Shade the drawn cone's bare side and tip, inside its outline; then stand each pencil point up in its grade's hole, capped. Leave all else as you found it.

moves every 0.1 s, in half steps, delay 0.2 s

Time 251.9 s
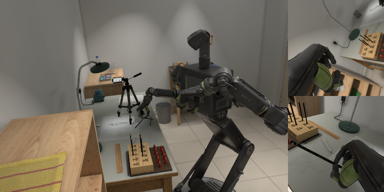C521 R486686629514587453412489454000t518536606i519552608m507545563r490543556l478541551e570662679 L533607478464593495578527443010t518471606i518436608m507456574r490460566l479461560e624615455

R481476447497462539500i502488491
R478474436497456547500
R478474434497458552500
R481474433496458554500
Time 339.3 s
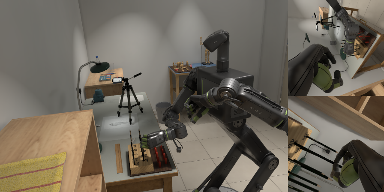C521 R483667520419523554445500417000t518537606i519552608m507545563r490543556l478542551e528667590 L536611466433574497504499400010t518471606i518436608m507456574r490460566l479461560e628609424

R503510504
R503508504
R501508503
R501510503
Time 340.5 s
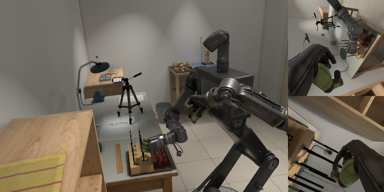C521 R483673521419523554445500417000t518537606i519552608m507545563r490543556l478542551e530669591 L536611466433574497504499400010t518471606i518436608m507456574r490460566l479461560e628609424

Rt500497500i499503500
Rt500495500i499505499
Rt500491500i498512500m500499505r500499502l500499501
Rt500495501i499509500m500498507r500498506l500498505
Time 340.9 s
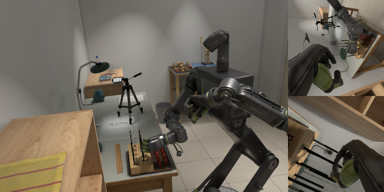C521 R483673521419523554445500417000t518535606i519554608m507545563r490543556l478542551e530669591 L536611466433574497504499400010t518471606i518436608m507456574r490460566l479461560e628609424

Rt500498500m500498507r500498504l500499504
R504496500m499500506r500497504l500499503
R524484492m499500505r500498504l501498503
R549468481501504503500
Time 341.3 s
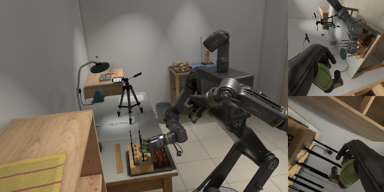C521 R483673520419523554445500417009t518530607i518564608m507543571r490540561l478540555e530669591 L536611466433574497504499400010t518471606i518436608m507456574r490460566l479461560e628609424

R562450481502508501500l501499502e507488448
R562436486504512502500r500501502l500500501e486466442
R538444481500502500500l500501501e472458453
R511466472496490498500e471462473
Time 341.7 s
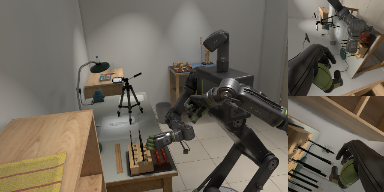C521 R493665517421522557441500419009t518530607i518564608m506543574r490539564l479538558e532668584 L536611466433574497504499400010t518471606i518436608m507456574r490460566l479461560e628609424

R499484479l500501501e482478487
R499492493498496499500r500500501l500500501
hold
hold
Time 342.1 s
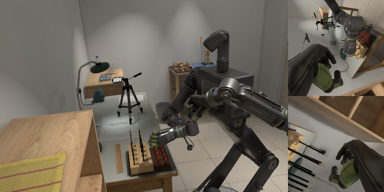C521 R496659512419523554444500417009t518530607i518564608m506543574r490540566l479539559e526660578 L536611466433574497504499400010t518471606i518436608m507456574r490460566l479461560e628609424

hold
hold
Rt500498504i499503505m500501504
Rt500488513i499515514m499504520
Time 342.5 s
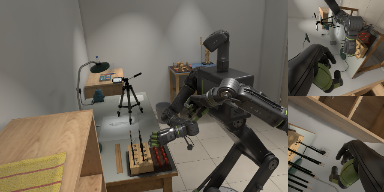C521 R496658512419523554445500417009t518530607i518564608m506543574r490540566l478539559e526660578 L536611466433574497504499400010t518471606i518436608m507456574r490460566l479461560e628609424

Rt501475517i501529516m499524541
Rt500465512i503532510m499547544
Rt498472504i503523502m501558529
Rt497484499i505511499m501536509
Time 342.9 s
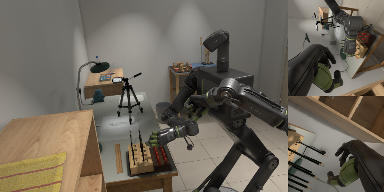C521 R496659512419523554445500417059t518505624i518594626m505565616r490540566l478539559e526660578 L536611466433574497504499400010t518471606i518436608m507456574r490460566l479461560e628609424

Rt498493498i504504499m501520500
hold
Ri501501500
hold
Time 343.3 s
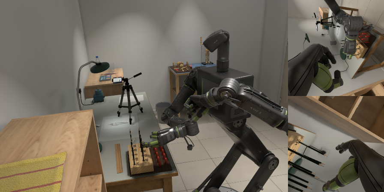C521 R496659512419523554445500417096t515489623i523605624m506605625r490540566l478539559e526660578 L536611466433574497504499400010t518471606i518436608m507456574r490460566l479461560e628609424

hold
hold
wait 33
R505512507486496493500t500506502i500496501m500495501e496504513
R511528514468492483500t500519502i500488501m500487501e501518536
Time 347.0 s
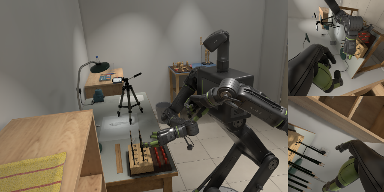C521 R496659512419523554445500417096t515488623i523605625m506606625r490540566l478539559e526660578 L536611466433574497504499400010t518471606i518436608m507456574r490460566l479461560e628609424

R518542522456492472500e514534553
R523548526450492465500i501493499m501489500
R527550531452496457500t500510500i501493499m501489500
R530550534455504451500t499513500i500490500m500489500e533538560
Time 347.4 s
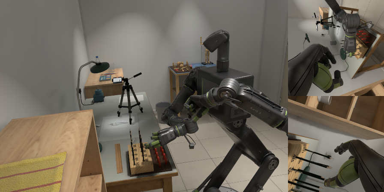C521 R499667514422548540448487415073t516505625i523593626m506594626r490540566l478539559e528667589 L536611466433574497504499400010t518471606i518436608m507456574r490460566l479461560e628609424

R532550535458510449500t500512500i500489500m500488500e529530554
R530548534462516446500t500510500i500489500m500488500e535528548
R528540529466520446500t500509500i500489500m500487500
R528530525471520446500t500508500i500488500m500488500
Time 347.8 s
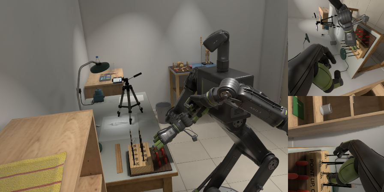C521 R506679521448583520439480423047t515518625i524581626m506580626r490540566l478539559e536674602 L536611466433574497504499400010t518471606i518436608m507456574r490460566l479461560e628609424

R526526519476518448500t500503500i500494500m500494500
R523528516480516455500t500503499i500494499m500496499
R517536510486512469500t500506498m500496498r500500499
R509540509493508481500t500500499i500499500m500499500r499500500e512504521
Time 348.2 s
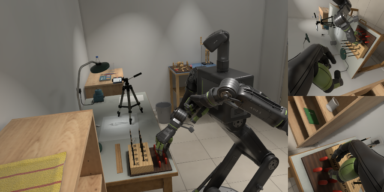C521 R512686524483598507424491435028t515526625i524569626m506568626r490540566l478539559e543678605 L536611466433574497504499400010t518471606i518436608m507456574r490460566l479461560e628609424

R504526506t500505499i499498500m500497499r500500499e497498516
Rt501510498i499495499m500495499r500500497l501501498
R502498501500500500500t501515496i499492498m499493497l501501497
R502498501t500495501i501501500m500503501r500500501l500500501
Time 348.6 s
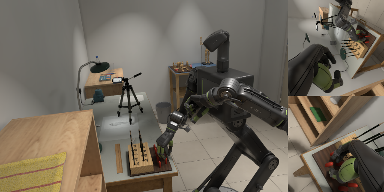C521 R515694526500600500420500440020t515530623i523566625m506564625r490540566l478539559e547680609 L536611466433574497504499400010t518471606i518436608m507456574r490460566l479461560e628609424

Ri501504501l500500502
hold
R502484510
R505460518
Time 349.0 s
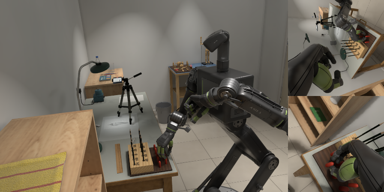C521 R516694525500600500420500440020t515530623i524565625m506565625r490540566l479539559e547680609 L536611466433574497504499400010t518471606i518436608m507456574r490460566l479461560e628609424

R506470520
R505514513498498499500
R501534507
R501522503500500500500
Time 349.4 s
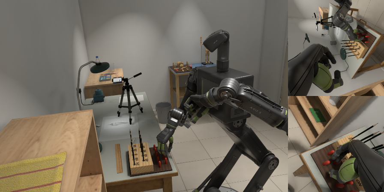C521 R516689528500600500420500440023t515528624i524566625m506566625r490540566l479539559e547679611 L536611466433574497504499400010t518471606i518436608m507456574r490460566l479461560e628609424

hold
hold
hold
hold
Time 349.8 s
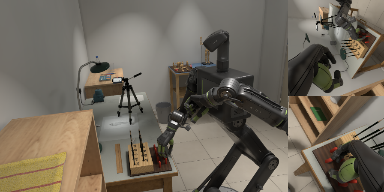C521 R516694529500600500420500440023t515528624i524566625m506566625r490540566l479539559e548680612 L536611466433574497504499400010t518471606i518436608m507456574r490460566l479461560e628609424

hold
R494492486
R487490472
R489502477499500502500
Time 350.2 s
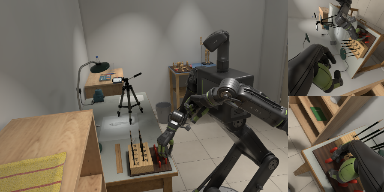C521 R516694528500600500420500440023t515527624i524566625m506566625r490540566l479539559e547680610 L536611466433574497504499400010t518471606i518436608m507456574r490460566l479461560e628609424

R496518494
R500524504
R502524505
R501518503
